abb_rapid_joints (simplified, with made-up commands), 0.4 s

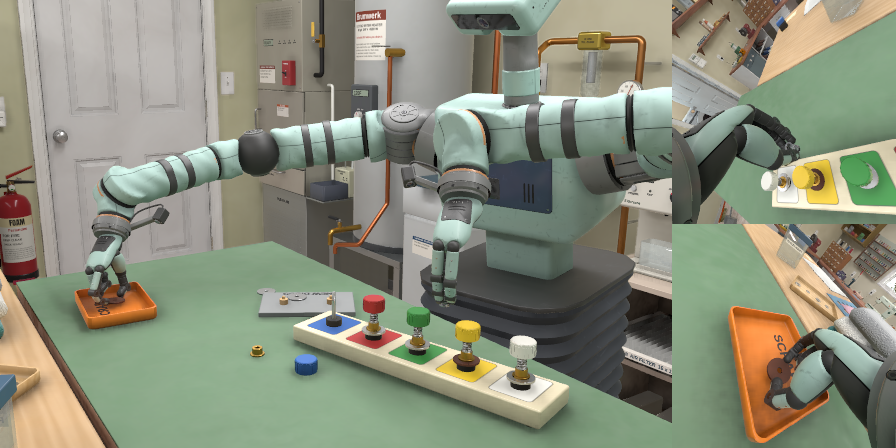R joints 71 64 -63 45 137 -63 -19, 650 -423 867, -7 16 -98, 92 39 0, 16, tips 14 19 91, 14 57 92, 5 38 52. L joints 104 60 -82 115 102 -111 142, 527 154 991, 0 0 -100, -88 -47 0, 6, tips 13 -29 104, 19 -48 105, 5 -47 105. Torso joints 204. Base. Camera 1191 576 1263, -72 -65 -23, -67 74 0
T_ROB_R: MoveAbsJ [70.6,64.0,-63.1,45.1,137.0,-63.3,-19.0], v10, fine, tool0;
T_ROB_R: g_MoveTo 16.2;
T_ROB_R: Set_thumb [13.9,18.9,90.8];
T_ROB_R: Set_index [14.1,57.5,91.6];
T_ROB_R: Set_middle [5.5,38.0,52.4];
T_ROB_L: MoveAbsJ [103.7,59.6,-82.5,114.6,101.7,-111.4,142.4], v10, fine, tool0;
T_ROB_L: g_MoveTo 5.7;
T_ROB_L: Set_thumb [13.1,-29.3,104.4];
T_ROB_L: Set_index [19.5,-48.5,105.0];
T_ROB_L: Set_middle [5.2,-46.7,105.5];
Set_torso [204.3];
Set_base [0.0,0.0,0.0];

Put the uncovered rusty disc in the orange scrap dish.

T_ROB_R: MoveAbsJ [71.0,63.9,-65.3,44.7,138.6,-62.2,-20.3], v30, fine, tool0;
T_ROB_R: g_MoveTo 18.9;
T_ROB_R: Set_thumb [13.9,16.4,91.0];
T_ROB_R: Set_index [14.2,58.6,91.7];
T_ROB_R: Set_middle [5.5,38.0,52.3];
T_ROB_L: MoveAbsJ [103.5,59.5,-82.5,114.5,101.6,-111.3,142.4], v10, fine, tool0;
T_ROB_L: g_MoveTo 0.0;
T_ROB_L: Set_thumb [14.4,-35.1,103.0];
T_ROB_L: Set_index [19.1,-44.5,103.6];
T_ROB_L: Set_middle [5.1,-44.8,104.7];
Set_base [0.0,-0.2,0.0];
